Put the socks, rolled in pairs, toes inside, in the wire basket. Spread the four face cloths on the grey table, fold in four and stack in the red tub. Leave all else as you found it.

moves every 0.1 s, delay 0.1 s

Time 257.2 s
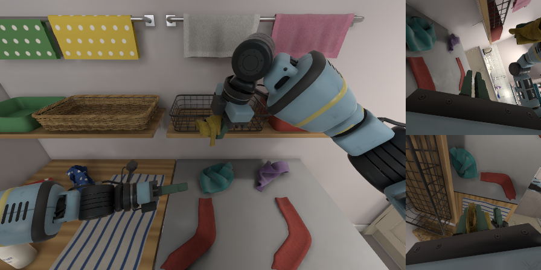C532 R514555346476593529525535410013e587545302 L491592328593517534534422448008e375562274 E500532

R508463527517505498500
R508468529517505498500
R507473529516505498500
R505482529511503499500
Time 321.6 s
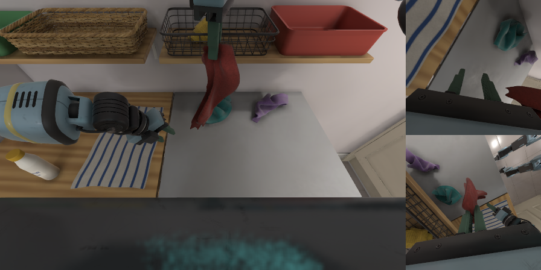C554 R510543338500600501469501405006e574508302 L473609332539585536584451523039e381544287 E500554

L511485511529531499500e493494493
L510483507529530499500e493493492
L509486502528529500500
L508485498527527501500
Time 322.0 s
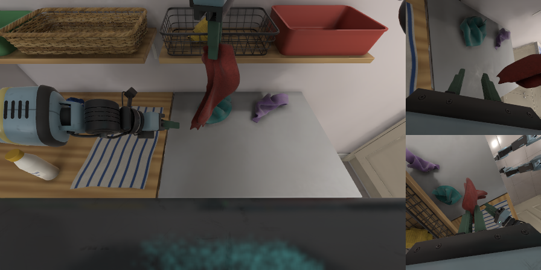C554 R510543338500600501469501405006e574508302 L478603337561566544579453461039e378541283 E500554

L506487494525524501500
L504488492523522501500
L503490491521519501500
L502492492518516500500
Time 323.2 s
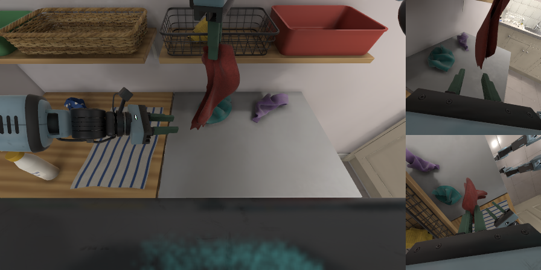C554 R510543338500600501469501405006e574508302 L481594331585541533536500407039e374537279 E500554

L504496497
L507493495500500500512
L512489493
L517486491500500500506
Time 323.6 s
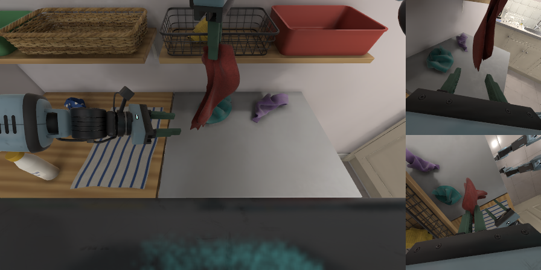C554 R510543338500600501469501405006e574508302 L484591329585541533536500407056e374537279 E500554

L519489492
L519493496
L520499501e509516511
L522504505e513520514
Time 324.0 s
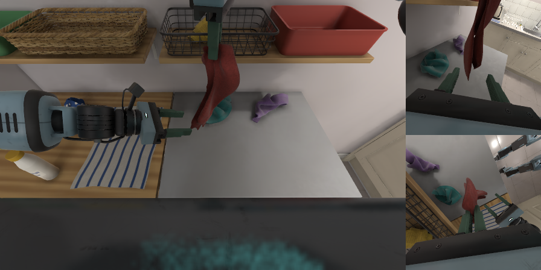C554 R510543338500600501469501405006e574508302 L492587327585541533536500407062e377538282 E500554

L522507507e516518516
L521507509500499499497
L517507508
R500499500 L512505506500500500500
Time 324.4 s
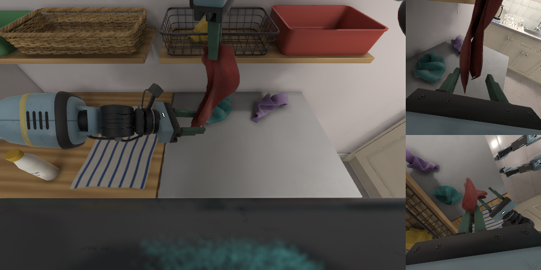C554 R510543338500600501469501405006e574508302 L502590330585540534537500407059e383546288 E500554

L506502503
hold
hold
hold
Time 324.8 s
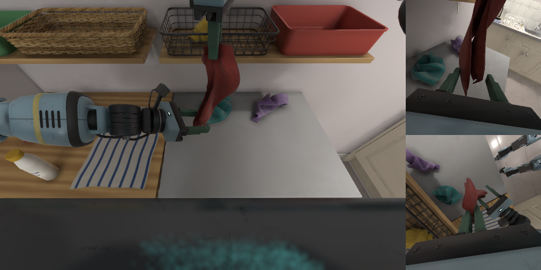C554 R510543338500600501469501405006e574508302 L504591331585541533537500407059e386548291 E500554

hold
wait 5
L500500500500500500488
L499499501500500500476
L499498501
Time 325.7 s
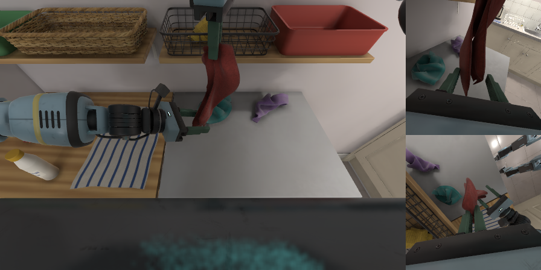C554 R510543338500600501469501405006e574508302 L504591331585541533537500407058e386548291 E500554

L499498501500500500478
L499498501
L499498502
hold
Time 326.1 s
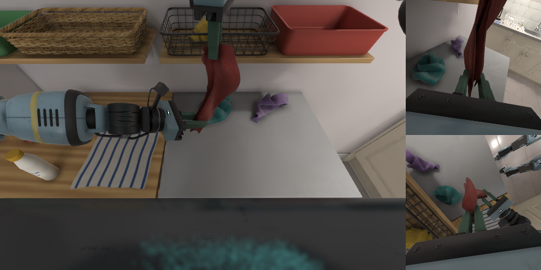C554 R510543338500600501469501405006e574508302 L503590332585541533536500407022e386547291 E500554

hold
hold
L500500500500500500488
hold
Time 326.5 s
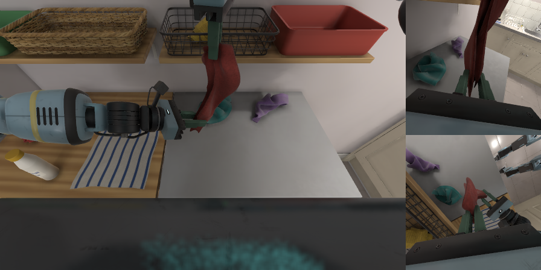C554 R510543338500600501469501405006e574508302 L503590332585541533537500407022e386546291 E500554

L500500500500500500488
hold
hold
hold
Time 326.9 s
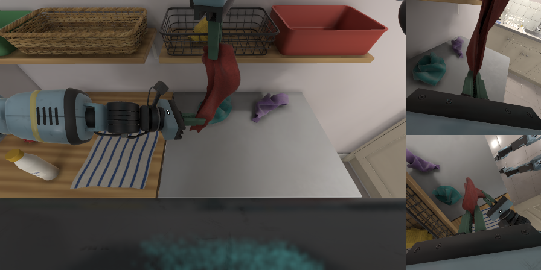C554 R510543338500600501469501405006e574508302 L503590332585541533537500407004e386546291 E500554

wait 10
R500500499500499501500
R500501499501497502500 L501501501500500499500
R501501498502494503500 L502501502501500498500
R502501496503491504500e514500498 L502501503502500497500
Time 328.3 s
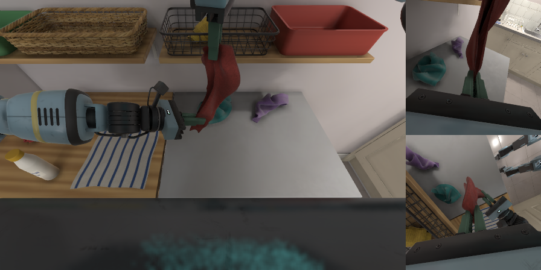C554 R510543338498600502472501404006e576508302 L504590332585540533536500407004e386547291 E500554

R502502495503489506500 L503501504502501496500
R502502494503487507500 L504501504502501495500
R502502494504486507500 L504501505502501494500
R502502494505485508500 L504501506502500494500
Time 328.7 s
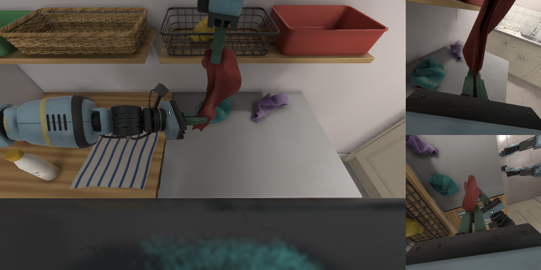C554 R511544335488599506489505401006e583510301 L505591334588533533535500406004e386552290 E500554

R502502493505485508500 L504501505502500495500
R502502493504485508500 L504502505502501495500
R502502493504485508500 L503502505502501494500
R502502494504486507500e518509496 L503502504501500495500
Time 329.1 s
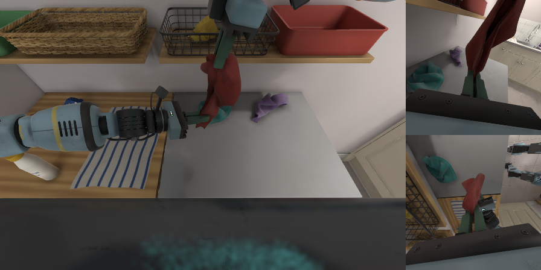C554 R512545333475596509511512401006e592515300 L507591336591525533534500406004e387560290 E500554

R502501495503488506500 L503501504502500496500
R501501495503491505500 L502500503502500496500
R500502496502493503500 L502502502
R501500498501496502500 L501500502500501499500
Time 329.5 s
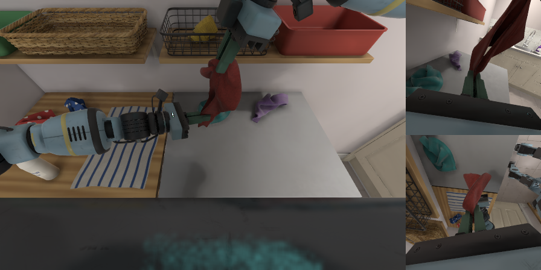C554 R512546330465593509526519406006e599519299 L508592338592518534534500406004e388566288 E500554

R500501499500498501500 L501500501500501499500
R500501500 L500500500
hold
R500499500
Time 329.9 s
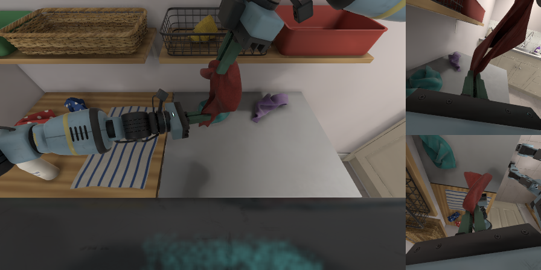C554 R512546330464593509529520406006e600520299 L508592338593517533533500406004e389567289 E500554

hold
hold
hold
L500500500497499499500
R499501501 L500500500481496493500
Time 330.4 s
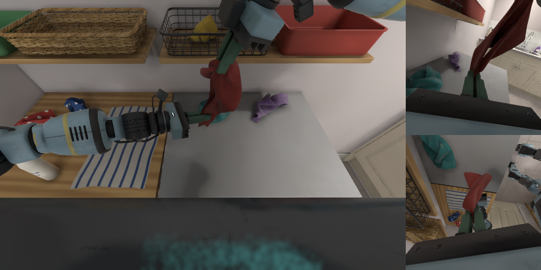C554 R512546330464593509529520406006e600520299 L508592338593517533533499406004e389567288 E500554

R498501503 L500500500464493487500
R498501504 L500500500457492485500
R498501504 L500500500457492484500
R498502504 L500500500456492484500
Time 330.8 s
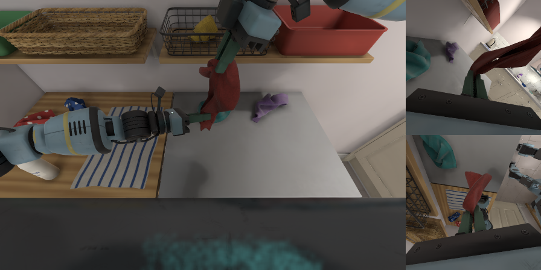C554 R512546331464593509529520406006e599520299 L508592338593518533537446425004e389567288 E500554

R498502504 L500500501456493484500
R498501504 L500500501456492484500
R497502504 L500500500457492484500
R497504503501499500500 L500500499456492484500
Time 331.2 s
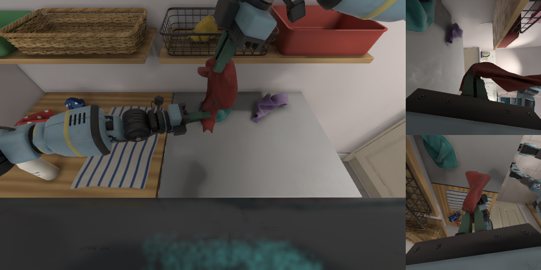C554 R511547333464593509529520406006e598521300 L508592338593518533524405482004e389567288 E500554

R498506502 L500500500456492484500
R498507501 L500501500456492484500
R498507501 L500500501457492484500e501524489
R498506500 L500500500457492484500e502531486
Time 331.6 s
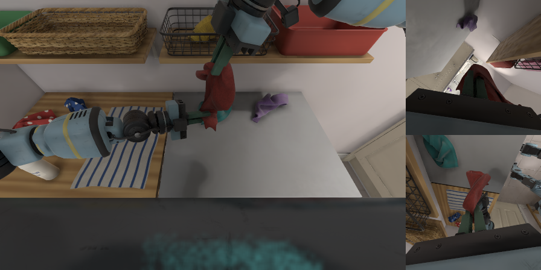C554 R510550334464593509529521407006e597522301 L508592338593517533499412548004e389568288 E500554

R497506500 L499501500456492484500
R497506501 L499500500456492484500
R498507501 L500500501456492484500
R498507501 L500500500456492484500
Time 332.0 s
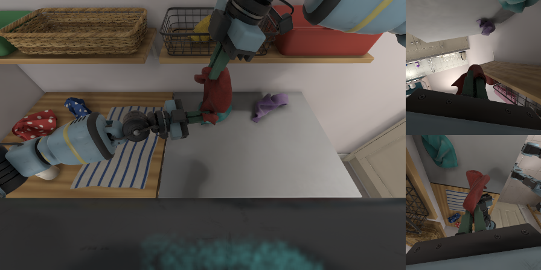C554 R509553334464593509529521407006e597523301 L508592338593517533475465590004e389577284 E500554

R498506501 L500500500459492485500
R499504500 L500500500474495490500
hold
L500500500499500500500
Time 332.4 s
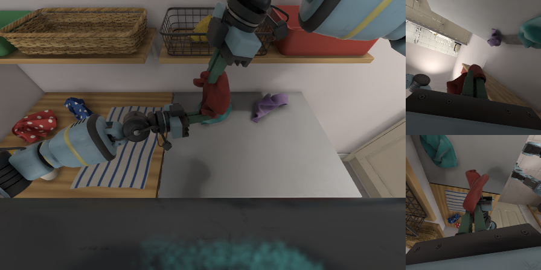C554 R508555334464593509530521407006e596525302 L508592338593517533464515592004e390580282 E500554

hold
hold
hold
hold
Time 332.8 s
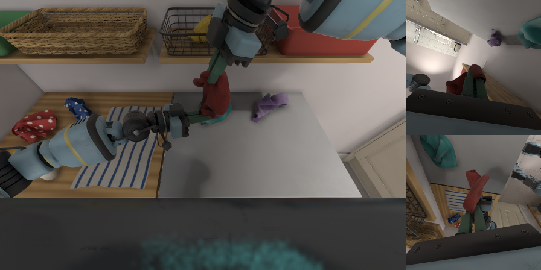C554 R508555334464593509529521407006e596525301 L508592338593517533464515592004e390580282 E500554

hold
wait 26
R500503500 L500501500481497493500
R499506499 L500501500462493486500
R499508499 L500500500456492484500
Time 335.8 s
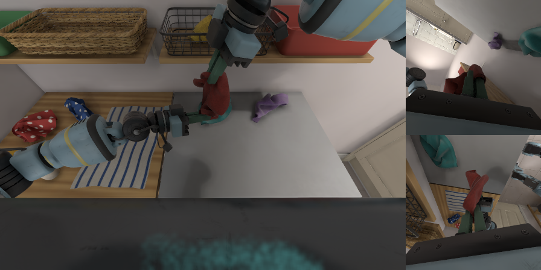C554 R508556334464593509529521407006e596525302 L508592338593517533463535586004e390581282 E500554

R499508499501500501500 L500500500457492484500
R499508499 L500500501456492484500
R499508499 L500500500456492484500
R498508499 L500500500456492484500e502505497
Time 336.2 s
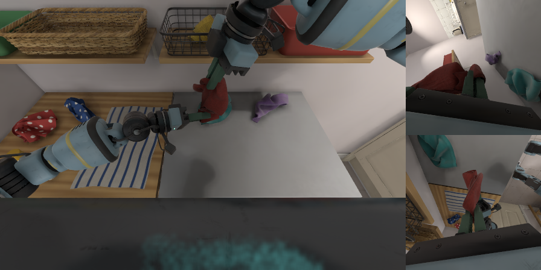C554 R507560334463592510529522407006e597527302 L508592338593517533470587539004e391585280 E500554

R498508499 L500501500456492484500
R498507500501500500500 L500500501456492484500
R499508500 L500501500456492484500
R499508500501500501500e502501500 L500500500456492484500e502506497
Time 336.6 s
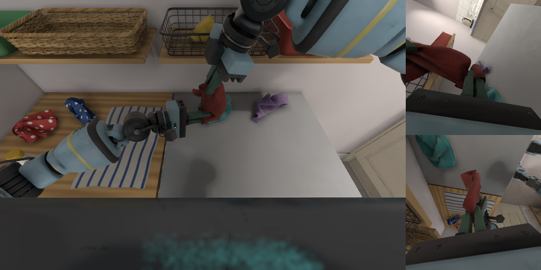C554 R507564334463592511529523407006e597529302 L508592338593517533492596472004e393588279 E500554

R499508500 L500500500456492484500
R498507500 L500500500456492484500
R498507500 L500500500457492484500e503506496
R498507500 L500500500456492484500
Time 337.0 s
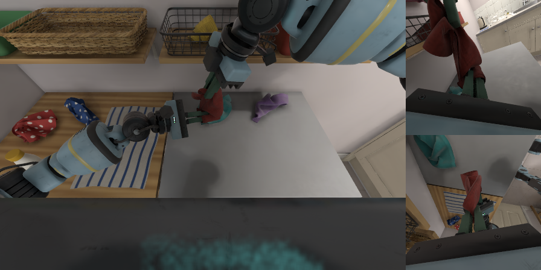C554 R506567334463592512529523407006e598530302 L508592338593517533518557420004e394591277 E500554

R498507500501500500500 L500500501456492484500
R498508501 L500501500456492484500e504507496
R499507501 L500500500460493485500
R499504500500501501500 L500500500475496490500
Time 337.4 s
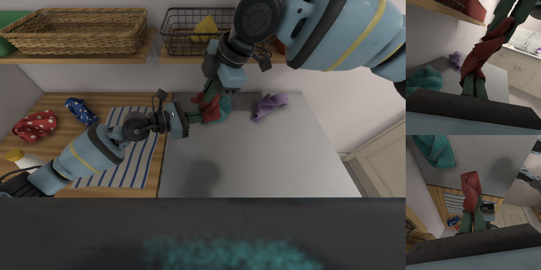C554 R505571335463592512529524407006e597532302 L508592338593517533535490407004e396594275 E500554

L500501500491499496500
R500499500500500500500
hold
hold
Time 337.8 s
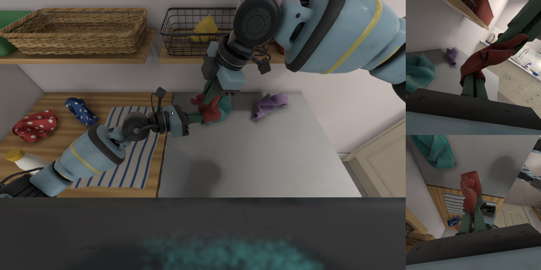C554 R505571335462592513528524407006e597533303 L508592338593517533536475410004e396595274 E500554

hold
R502502496502500501500
R503504493504500502500
R503505492505501502500
R503505491505501502500
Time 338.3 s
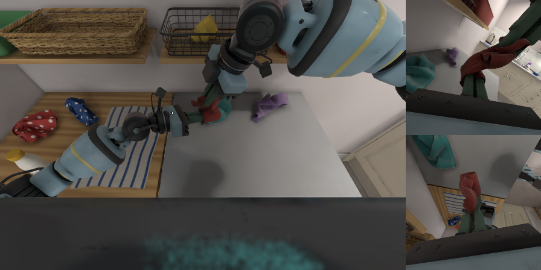C554 R506573333461591515527527408006e599533302 L508592338593517533536475410004e397595274 E500554

R502506492505501502500
R502507493504501501500
R502507493504500501500
R502507494505500502500
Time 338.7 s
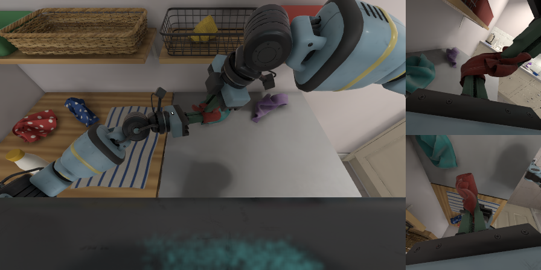C554 R506575330459588523525535410007e603535300 L508592338593517533536475410004e396595274 E500554

R501507494505501502500
R501507494504501502500
R501507496504501502500
R500508496504500502500
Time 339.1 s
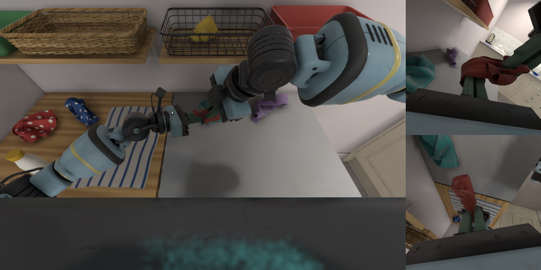C554 R507579327457585530523542412007e606537299 L508592338593517533536475410004e396595274 E500554

R500508496505500501500e503502499
R500507497505501501500
R500507498504501502500
R500507499504501502500
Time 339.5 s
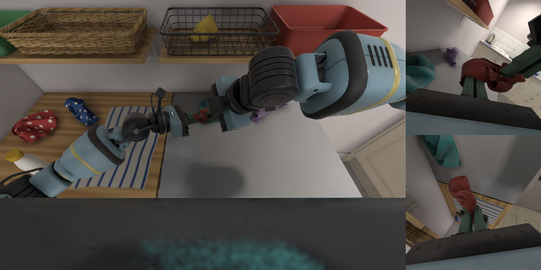C554 R507582326456582537521549415007e607539298 L508592338593517533536475410004e396595274 E500554

R500507499505501502500
R499507499505500502500
R499507499504500501500
R499507500504501501500
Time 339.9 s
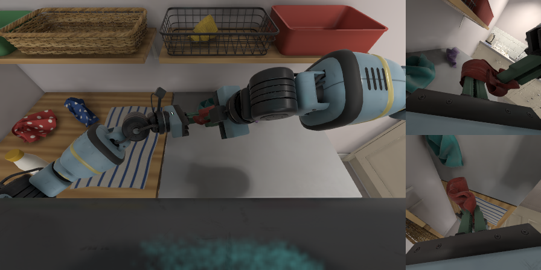C554 R507585326454578543518556419007e609542297 L508592338593517533536475410004e396595274 E500554

R499507501504501502500
R499506500504501502500
R499504500503500501500
hold
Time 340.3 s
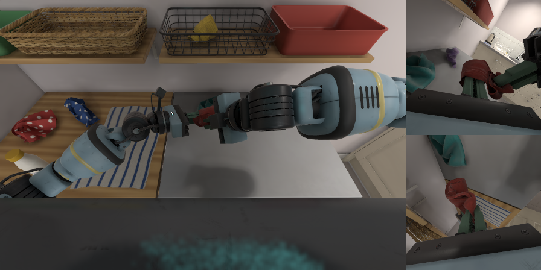C554 R507588326453573549516562423007e609546297 L508592338593517533536475410004e396595274 E500554

hold
hold
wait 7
R500501499499500500506
R501502498499500500511
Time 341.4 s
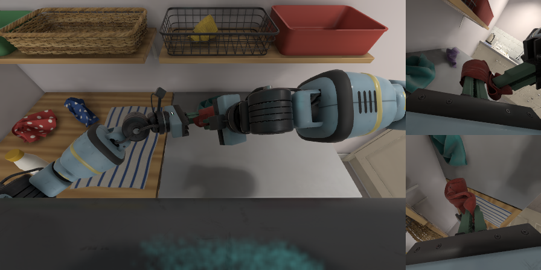C554 R506588326453573550516562424007e609546297 L508592338593517533536475410004e396595274 E500554

R501503497
R501504497500500500509
R501504496
R500504496500500500509
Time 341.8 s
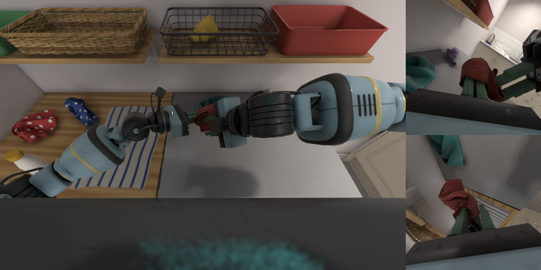C554 R507590325453573549516562423027e609547296 L508592338593517533536475410004e396595274 E500554

R500503497 L500500500
R500502498
R501501499
hold
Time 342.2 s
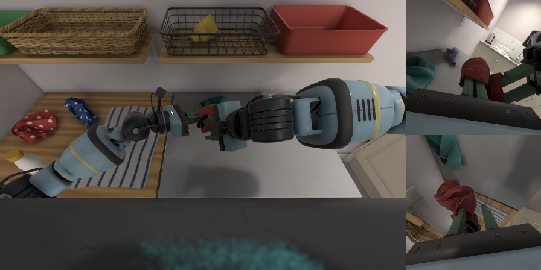C554 R507591323453573549516562423036e609548296 L508592338593517533536475410004e396595274 E500554

hold
hold
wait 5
R500502498
R501503496
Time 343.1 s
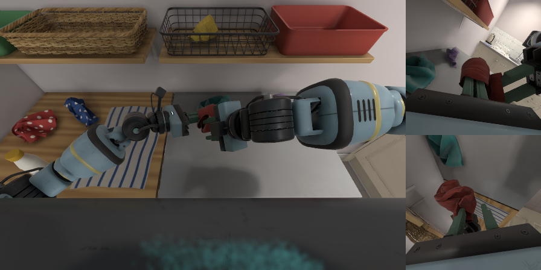C554 R507591323453573549516562423036e610548296 L508592338593517533536475410004e396595274 E500554

R503505492
R504505490
R505506490
R505505491
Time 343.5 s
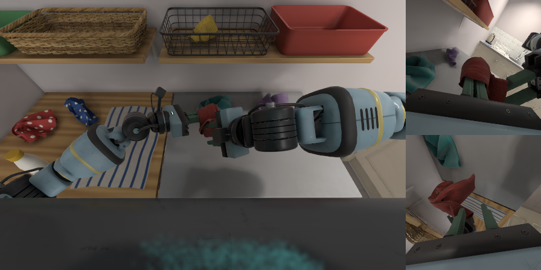C554 R508593320453573549516562423036e611550295 L508592338593517533536475410004e396595274 E500554

R506505491
R509504490e508500494
R511504491e510499493
R510503492e510501492
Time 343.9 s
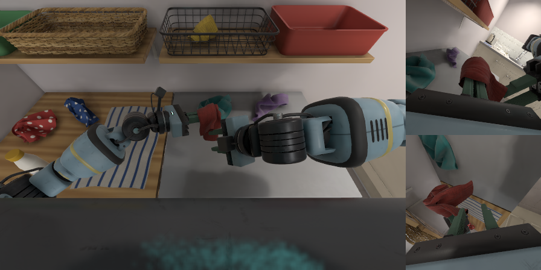C554 R512595316453573549516562423036e614551293 L508592338593517533536475410004e396595274 E500554

R508503494e508502493
R506501495e506501495
Re503501498
hold
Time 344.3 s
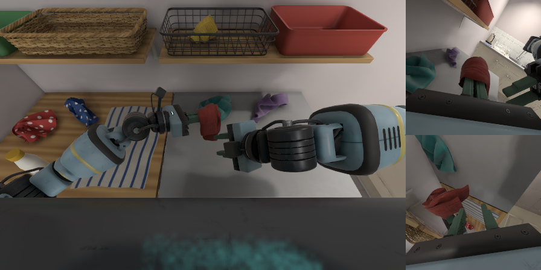C554 R515596313453573549516562423036e617552290 L508592338593517533536475410004e396595274 E500554

hold
R500501500
hold
hold
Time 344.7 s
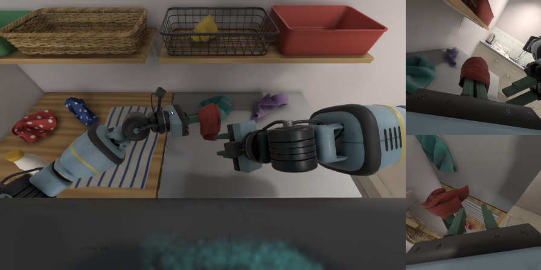C554 R515596313453573549516562423036e617552290 L508592338593517533536475410004e397595274 E500554

hold
hold
hold
hold
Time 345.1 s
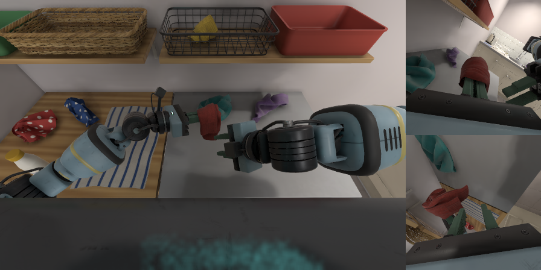C554 R515596313453573549516562423036e617552290 L508592338593517533536475410004e396595274 E500554

hold
hold
hold
Le496493504
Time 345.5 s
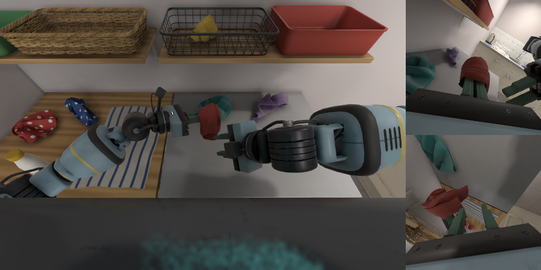C554 R515596313453573549516562423036e617552290 L508592338593517533536475410004e396595274 E500554

Le491483509
Le489477512
L500500500e489475513
Le491475513
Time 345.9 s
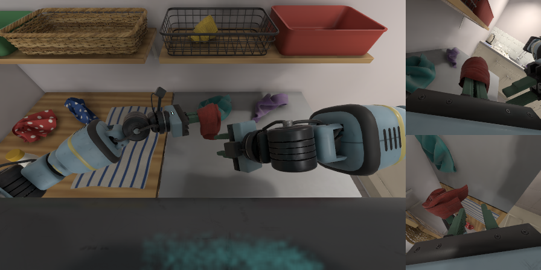C554 R515596313453573549516562423036e617552290 L508592338593517533536475410004e393589278 E500554

Le492475513
Le494474513
L500500499e495475512
Le497478510
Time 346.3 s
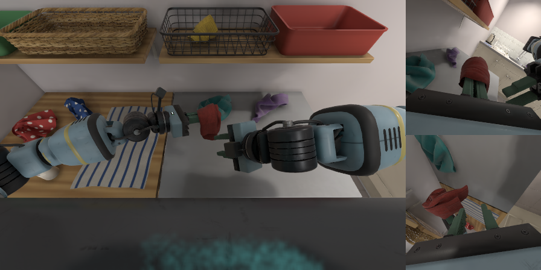C554 R515596313453573549516562423036e617552290 L508592338593517533536475410004e390578283 E500554

Le499483508
L500500500
Le500492504
hold
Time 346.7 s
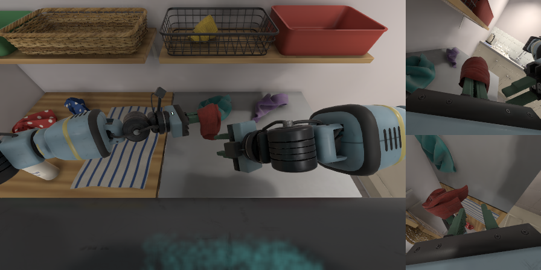C554 R515596313453573549516562423036e617552290 L508592338593517533536475410004e389571287 E500554

hold
hold
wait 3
R501500502500500500505 L500500500498500500500e501505498
R504500504499500499510 L500500500497500499500e501508497
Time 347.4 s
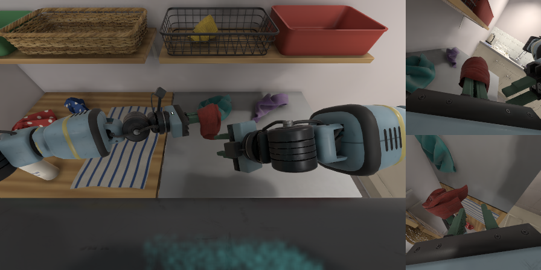C554 R515596313453573549516562423036e617552290 L508592338593517533536475410004e389569287 E500554

R507501506498500498500 L501500499495499498500
R508501509497501498515 L501500500493498498500
R510501512497501497500 L500499501490498497500
R511501513496500497511 L500501500488498496500
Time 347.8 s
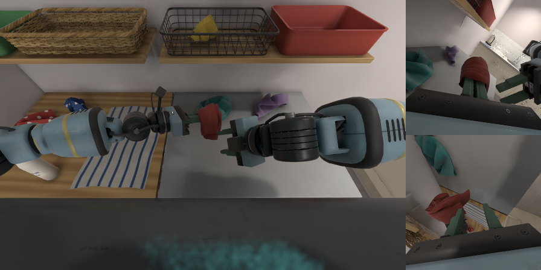C554 R518596316455576547517559421050e619550289 L508592338593517533537466414004e389567288 E500554

R510502514496500497500 L499501500487497495500
R509501515496500496506 L499500500486497495500
R507502514495500496500 L500499500485497495500
R504502513495500496507 L500500500484497494500
